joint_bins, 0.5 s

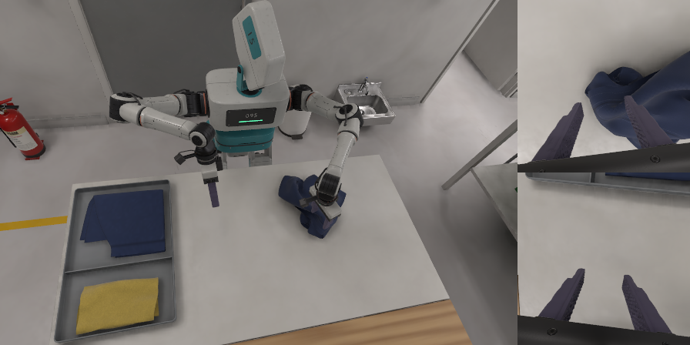R joints 136 46 -109 106 -68 82 -34, 471 -188 211, 31 9 -95, -95 -1 -31, 61. L joints 121 18 -124 64 -61 90 -37, 567 208 122, -1 17 -99, -95 -29 -4, 67. Torso joints 247. Base. Camera 1019 -243 1194, -53 20 -83, 19 98 11

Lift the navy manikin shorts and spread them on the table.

128 128 128 128 128 128 128 122 108 156 129 132 130 99 135 134 128 128 128 128
